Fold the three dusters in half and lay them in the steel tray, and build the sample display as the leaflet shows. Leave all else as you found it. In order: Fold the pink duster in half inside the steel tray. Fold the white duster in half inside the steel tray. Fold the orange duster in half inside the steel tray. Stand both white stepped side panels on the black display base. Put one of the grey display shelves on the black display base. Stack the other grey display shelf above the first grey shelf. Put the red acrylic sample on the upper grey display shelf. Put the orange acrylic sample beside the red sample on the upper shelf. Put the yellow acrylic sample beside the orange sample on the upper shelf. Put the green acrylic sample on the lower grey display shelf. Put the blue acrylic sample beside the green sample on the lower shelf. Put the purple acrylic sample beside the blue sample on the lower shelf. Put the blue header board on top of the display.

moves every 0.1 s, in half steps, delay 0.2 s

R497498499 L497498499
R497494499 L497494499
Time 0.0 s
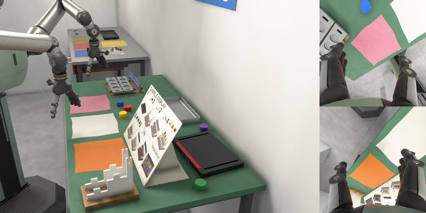C525 R388654571500600500546500589126t500425645i523574647m500574647r477574647e333561525 L405643681499600500453500412126t500576645i523426647m500426647r477426647e353552731

R497482499e501484502 L497480499e504484498
R497466499e503468501 L496464500e504466498
R496452500e501456502 L496452500e502454499
R496446500e499454503 L496446500e500452496
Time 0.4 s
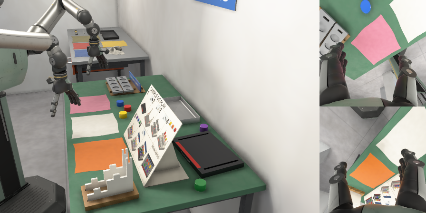C525 R389651571500600500546500589126t500425645i523574647m500574647r477574647e333559525 L405640681499600500453500412126t500576645i523426647m500426647r477426647e353550731

R497448499e501456502 L497448499e501454497
R497452499e501458502 L497452499e503456497
R497460499e503462503 L497460499e505460498
R497460499e503460503 L497460499e505460498
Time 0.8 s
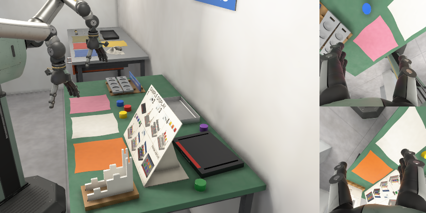C525 R388640571500600500546500589126t500425645i523574647m500574647r477574647e333549525 L405629681499600500453500412126t500576645i523426647m500426647r477426647e352540730

R497462499e503462501 L497460499e505460498
R497464499e503464501 L497464499e506462499
R496478500e504474500 L497478499e509474500
L496492500
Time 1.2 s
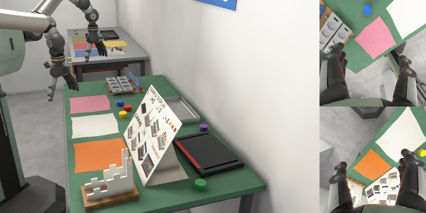C525 R389631571500600500546500589126t500425645i523574647m500574647r477574647e333540525 L405621681499600500453500412126t500576645i523426647m500426647r477426647e353531730

hold
hold
hold
hold
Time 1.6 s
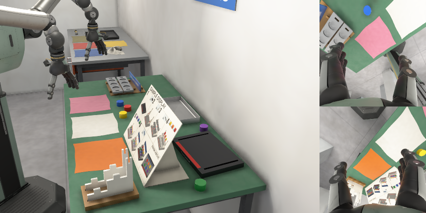C525 R388630572500600500546500589126t500425645i523574647m500574647r477574647e334537525 L405620681499600500453500412126t500576645i523426647m500426647r477426647e353528731

B501501503
B503503510
B505505521
B508508533
B511511544
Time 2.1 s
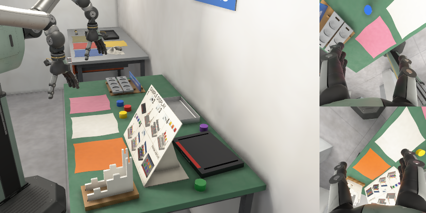C525 R389630573500600500545500589126t500425645i523574647m500574647r477574647e335537526 L405619682499600500455500411126t500576645i523426647m500426647r477426647e352528732

B514514554
B515516561
B517519568
B518520574
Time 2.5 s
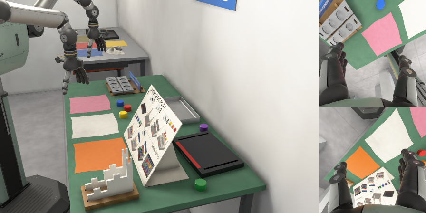C525 R401630589500600500534500594126t500425645i523574647m500574647r477574647e353537536 L403619700499600500466500406126t500576645i523426647m500426647r477426647e344528742

B519520578
B519521580
B519521577
B519521577
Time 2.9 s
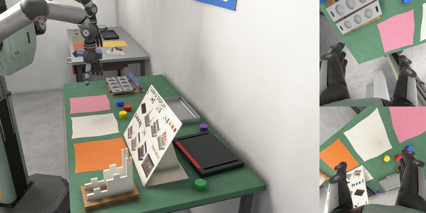C525 R416630621500600500512500599126t500425645i523574647m500574647r477574647e381537559 L394619729499600500487500401126t500576645i523426647m500426647r477426647e327528758

B517519571
B516517566
B515515560
B513514553
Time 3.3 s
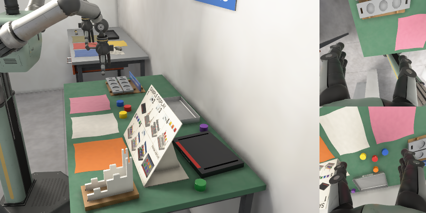C525 R424630658500600500489500599126t500425645i523574647m500574647r477574647e404537588 L377620758499600499510499401126t500576645i523426647m500426647r477426647e306528770

B510512543
B508508533
R498498496 B506505522
B503502510
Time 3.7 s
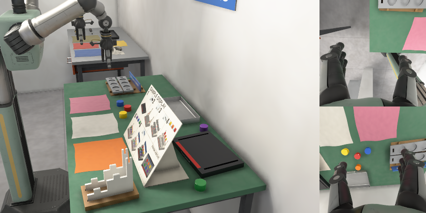C525 R424630681500600500475500597126t500425645i523574647m500574647r477574647e415537611 L364619773499600499525499403126t500576645i523426647m500426647r477426647e289528776

hold
hold
hold
hold
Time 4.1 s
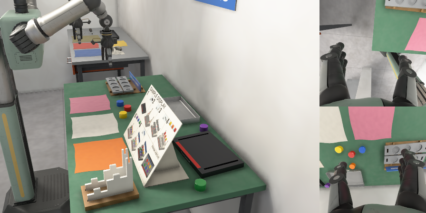C525 R424630690500600500469500595126t500425645i523574647m500574647r477574647e418537617 L358619779499600499530499405126t500576645i523426647m500426647r477426647e285528777

hold
hold
hold
hold
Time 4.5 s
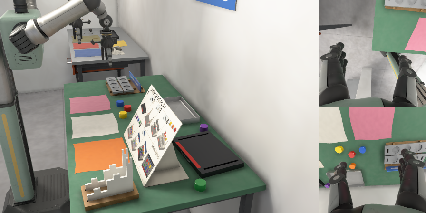C525 R424630690500600500470500595126t500425645i523574647m500574647r477574647e418537618 L358619778499600499530500405126t500576645i523426647m500426647r477426647e286528777

hold
L497500497500498500500
L495504498497494499500
L495508498497488497500
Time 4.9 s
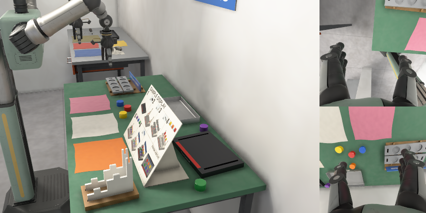C525 R424630689500600500470500595126t500425645i523574647m500574647r477574647e418537617 L358619778499600499530500405126t500576645i523426647m500426647r477426647e286528777

L494510496496484495500
L492516493494478496500
L491520491491474495500
L492526488489470496500e481546522
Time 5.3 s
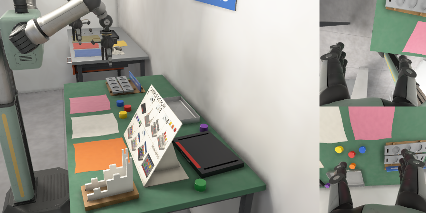C525 R424630690500600500470500595126t500425645i523574647m500574647r477574647e418537618 L357621778501600497537497407126t500576645i523426647m500426647r477426647e283531778

L495530485488468497500e483554525
L499534478485466496500e487558524
L502538471483464497500e488562523
L507540462479462498500e496570524
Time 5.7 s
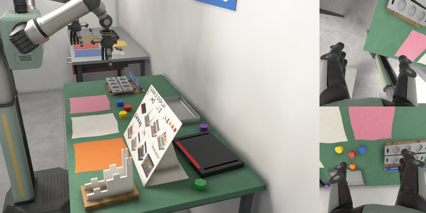C525 R424630689500600500470500595126t500425645i523574647m500574647r477574647e418537618 L356627776506599490557488418126t500576645i523426647m500426647r477426647e279540782

L514542454478462501500e504574527
L520542447479464503500e512578527
L525540438478466506500e520580528
L530538431478466506500e529578524
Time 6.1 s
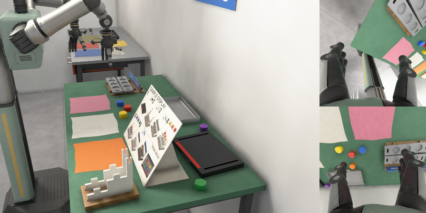C525 R423630689500600500470500595126t500425645i523574647m500574647r477574647e418537617 L358636768511597478577477440126t500576645i523426647m500426647r477426647e277554787

L532532426480468509500e543572522
L534528421481472511500e555570523
L534524416483474512500
L534520416487476515500e572554518
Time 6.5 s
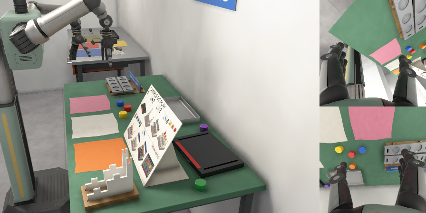C525 R424630689500600500470500595126t500425645i523574647m500574647r477574647e418537617 L365644754514593466590474465126t500576645i523426647m500426647r477426647e283570792

L532516415490478518500e583546513
L528510421494482516500e586530509
L522508424499484516500e590516505
L518506433503484516500e590504500
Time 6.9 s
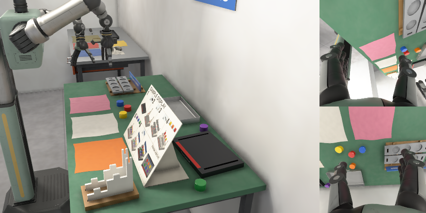C525 R424630689500600500470500595126t500425645i523574647m500574647r477574647e418537618 L372649739511590459597480483126t500576645i523426647m500426647r477426647e298582795

L511504442507484516500e591492496
L509504452511484515500e589484492
L506504460515484513500e585474490
L503504472518484510500e574468488
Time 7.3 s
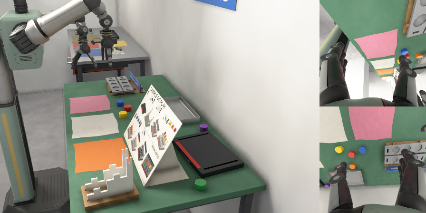C525 R424630689500600500470500595126t500425645i523574647m500574647r477574647e418537617 L377651723504592461600495497126t500576645i523426647m500426647r477426647e317583796

L500502480519484509500e568462484
L499502489521484508500e565460479
L501502497522484505500e557458481
L501500502521486502500e548454476
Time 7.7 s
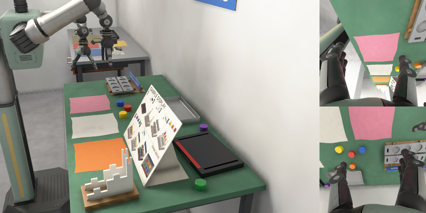C525 R424630689500600500470500595126t500425645i523574647m500574647r477574647e418537618 L378652717500596471600502507126t500576645i523426647m500426647r477426647e333577793

L501498506519488502500e542458476
L500498509518488501500e535464480
L501498511515488500500e527468481
L500496509513490499500e519470485
